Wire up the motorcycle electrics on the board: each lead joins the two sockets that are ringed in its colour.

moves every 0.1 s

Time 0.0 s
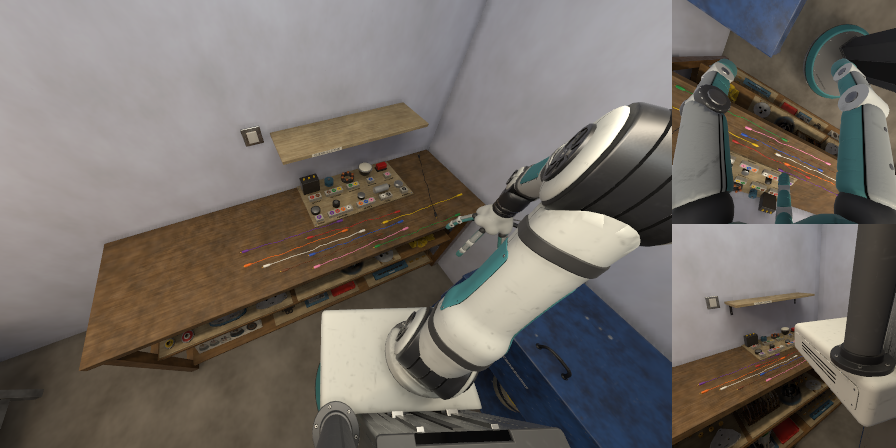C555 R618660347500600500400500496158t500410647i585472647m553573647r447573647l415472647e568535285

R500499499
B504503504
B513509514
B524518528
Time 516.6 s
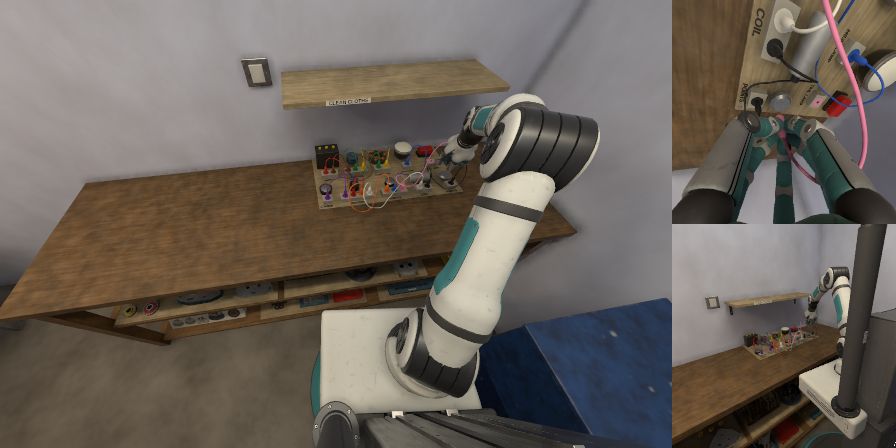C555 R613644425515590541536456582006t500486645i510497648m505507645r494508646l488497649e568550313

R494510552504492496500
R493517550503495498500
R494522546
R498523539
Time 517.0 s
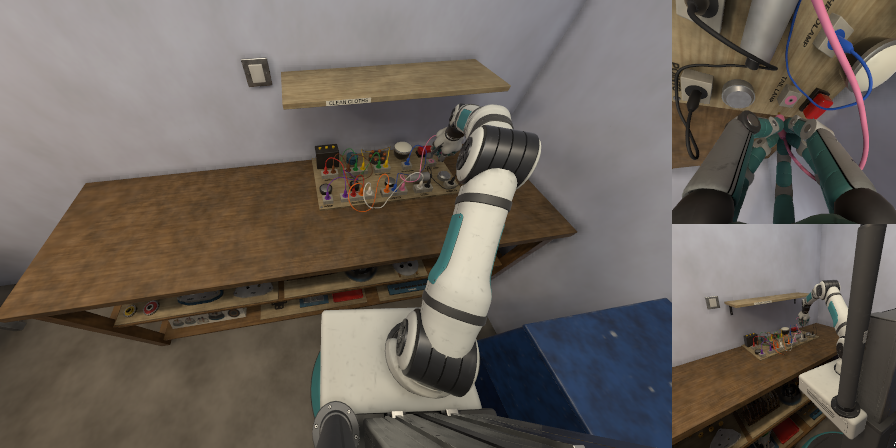C555 R611651449515587546525451584005t500486645i510497648m505507645r495508645l488497649e570566328

R503520531
R505516523
R504512517
R502507509
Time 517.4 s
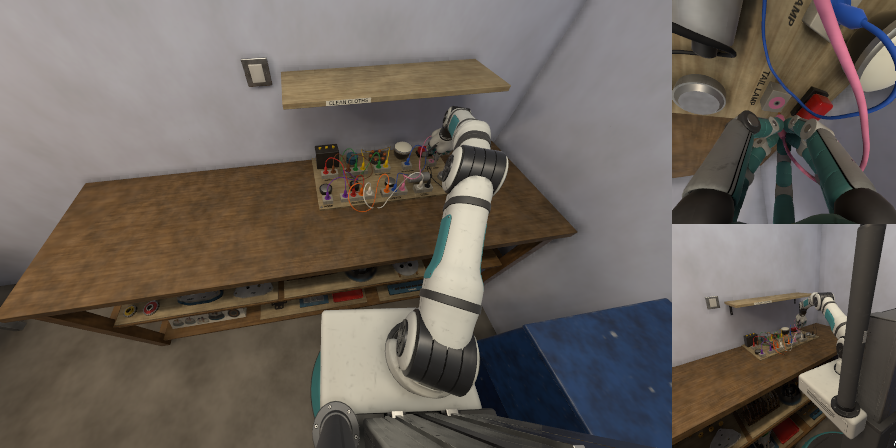C555 R612659460515587546525451584005t500486645i510497648m505507645r495507645l488497649e572581336

hold
hold
hold
hold
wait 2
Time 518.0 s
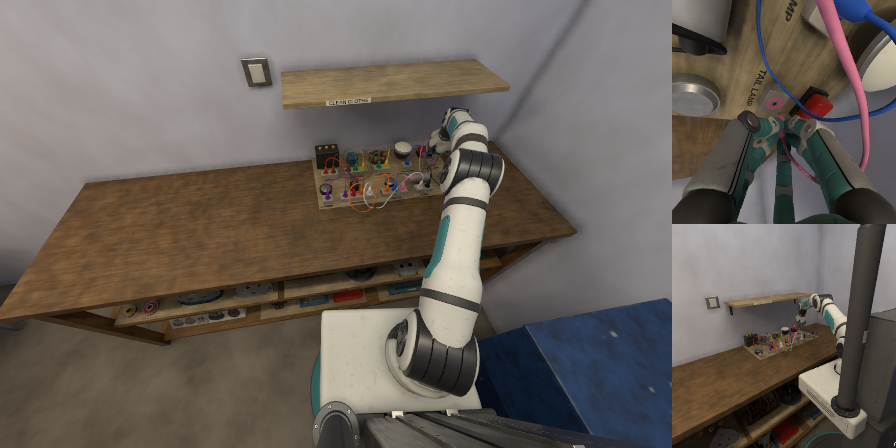C555 R612660461515587547525451583005t500486645i510497648m505507645r494507645l488497649e572582337

R499498499
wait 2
R500499499
hold
R500500499497500501500t500514492i473509481m487482485r513483485l528508480
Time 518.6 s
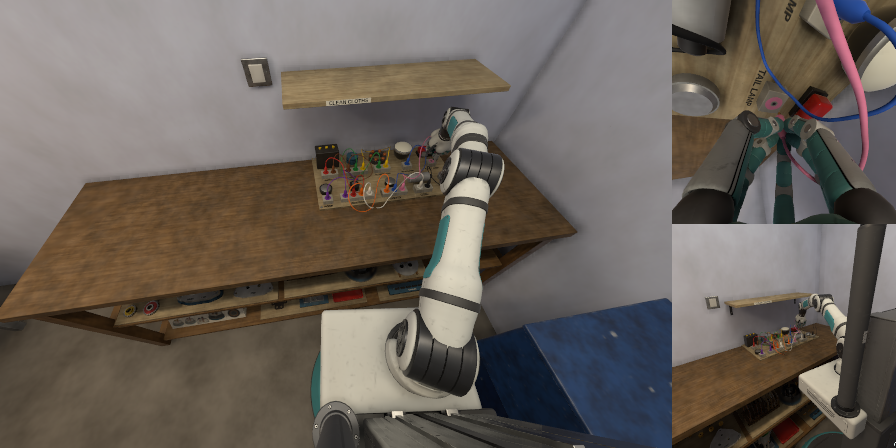C555 R612660461515587547525451583005t500486645i510497648m505507645r495507645l488497649e572582337

R499502499492500503500t500515491i472509479m487481484r513482484l530508478
R499503498490500504500i471509479r514481484
R499504497493500503500
R500503497
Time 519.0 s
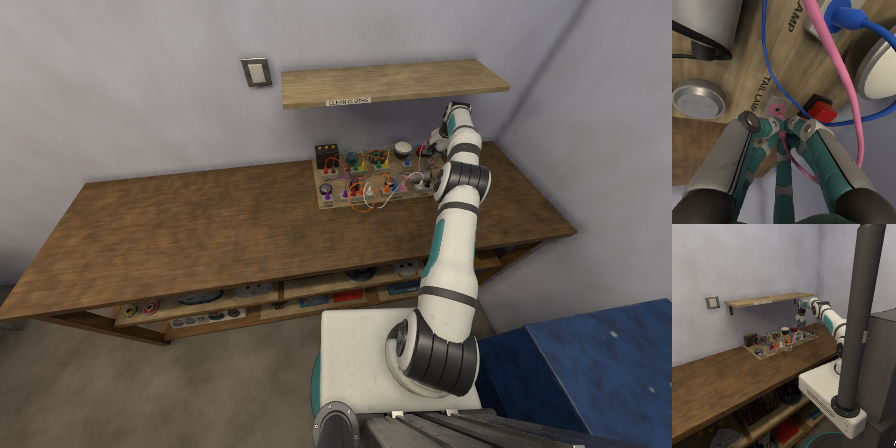C555 R612662461512592536527462588004t500486645i510497648m505506645r495507645l489497649e574594341

R500503498
R499503499
R499504499
R499503499
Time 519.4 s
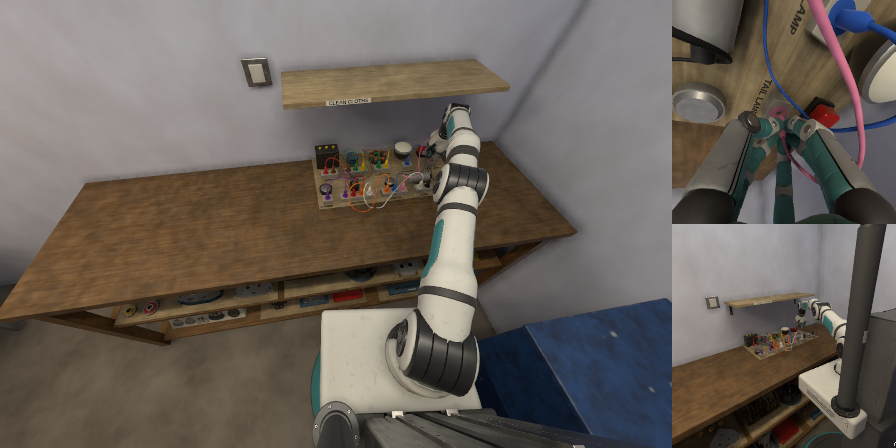C555 R612663461511592536527462588004t500486645i510497648m505506645r495507645l489497649e574595341

R500504499
R500504500
R500504499
hold
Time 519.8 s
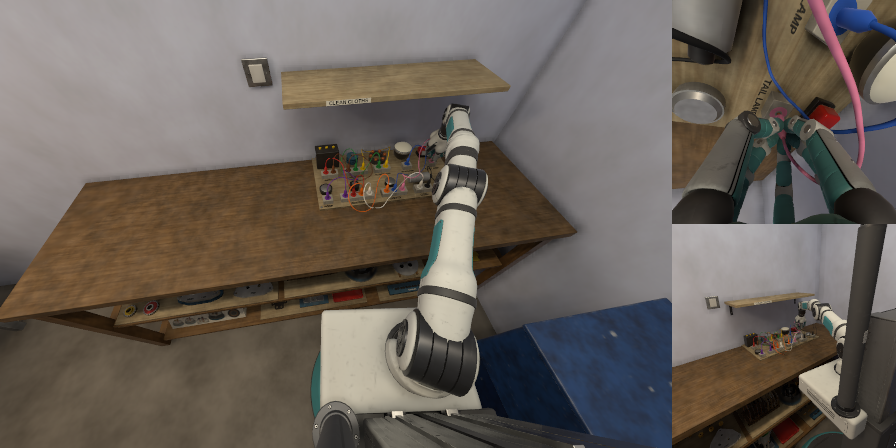C555 R612663461512592536527462588004t500486645i510497648m505507645r495507645l489497649e574596342

hold
R500505500
R500507500t500522485i463512467m481474473r519474473l539511466
R499508500t500524483i460513463m479471469r520472469l541512462
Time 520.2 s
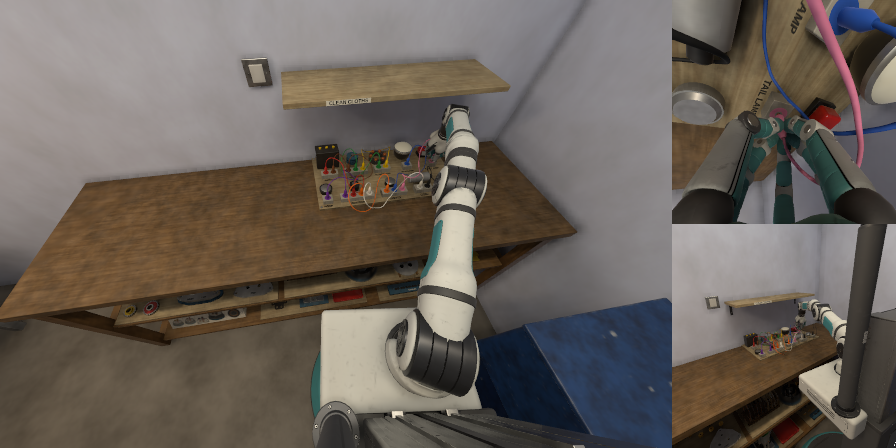C555 R612664462512592536527462588004t500487645i510497648m505507645r495507645l489498648e574597342

R499510500t500524482i460513462m479471468r521471468l542512461
R500511500499500501500
R500512500
R500514501
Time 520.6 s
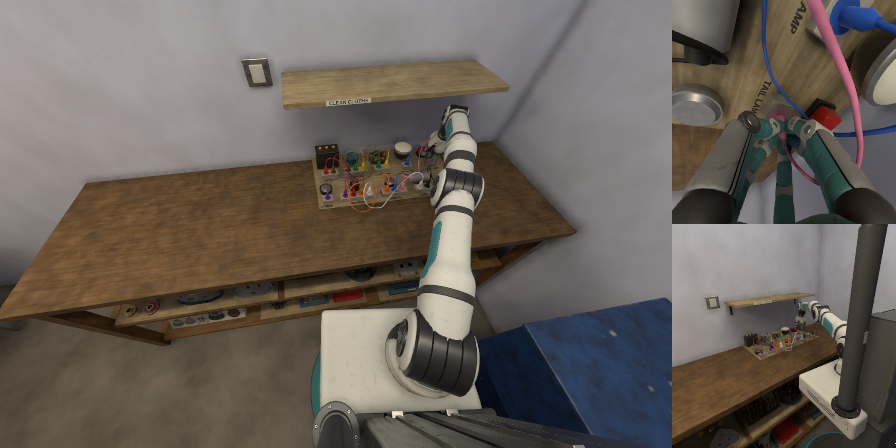C555 R612665462511593536527462589004t500487644i510497648m504507645r495507645l489498648e574600343

R500514501
R500511500500500500500
hold
hold
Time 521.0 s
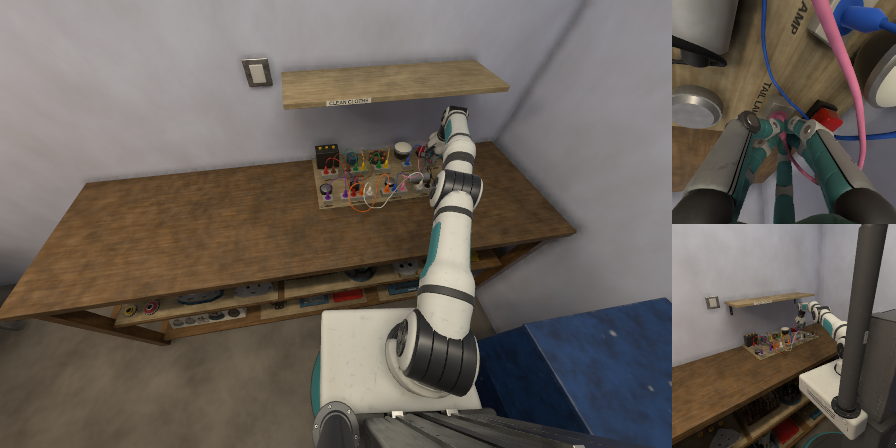C555 R612665463511593536527462588004t500488644i510497648m504507645r495508645l489498648e574601343

R500508499
R499505499
R499502498
R499499498
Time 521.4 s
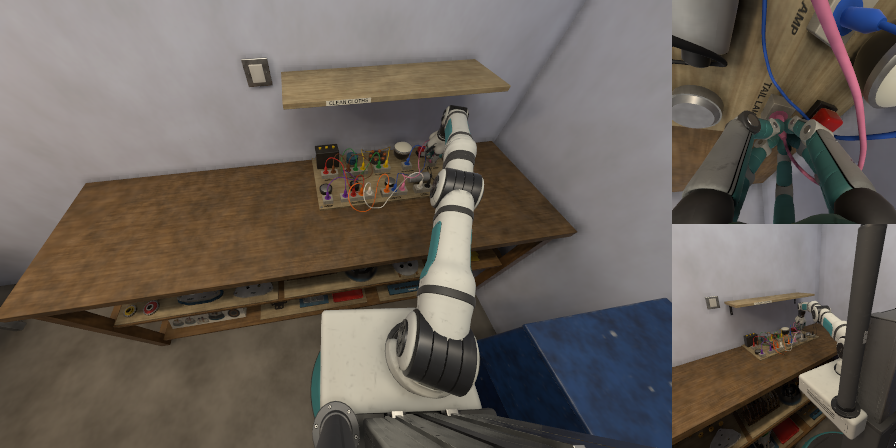C555 R612665462511593536527463589004t500488644i510497648m504507645r495508645l489498648e574600342

hold
hold
R500501498t500521486i463512467m481474472r518474472l538510466
R500502498t500511494i479506483m490486487r510486487l522505483
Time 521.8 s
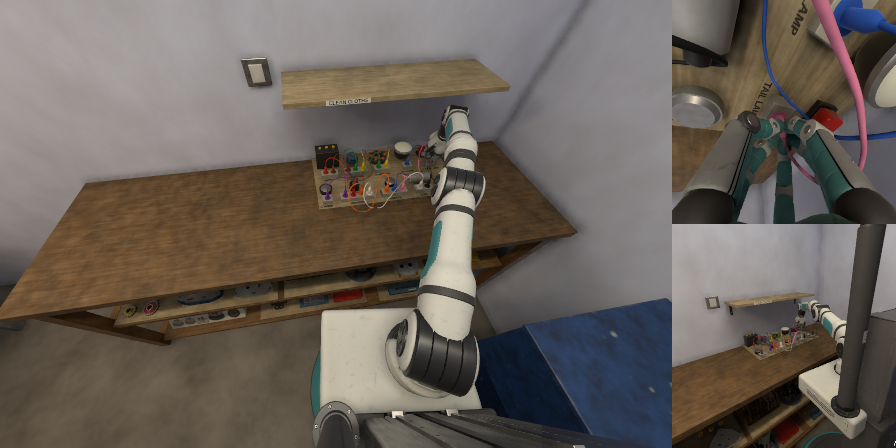C555 R612665461511593536527463589004t500487644i510497648m504507645r495507645l489498648e574599342

Rt500498500i500499495m502502498r498502498l501498495
Rt500493502i509497498m507509501r494508501l493496498
R499501499t500492503i509496499m508509502r493508502l492495499
R499499498t500493503i509496501m508509503r493508503l492495500
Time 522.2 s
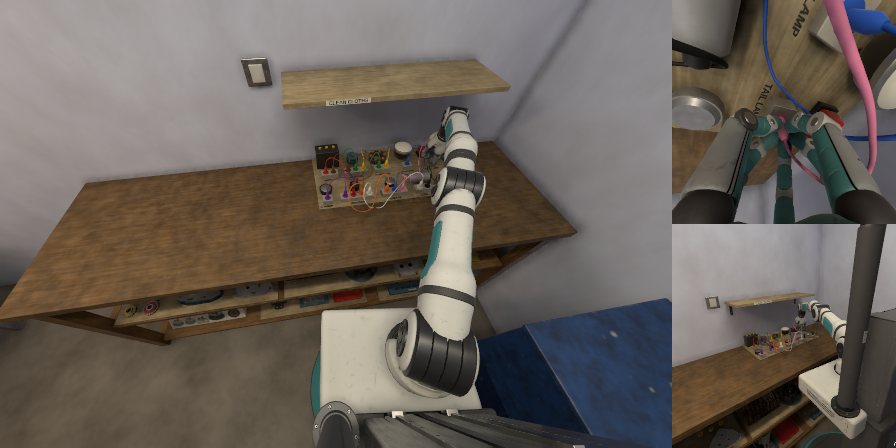C555 R612666461511593536527463589013t500484645i514496645m508511644r492512645l486497646e574599342

R498493494501500500500t500498501i504498501m505507502r497503501l496498501
R497489489502500499500i501500501l499500501
R496487485504500498500t500501500r501499500
R494487482506500498500t500501500i499501500
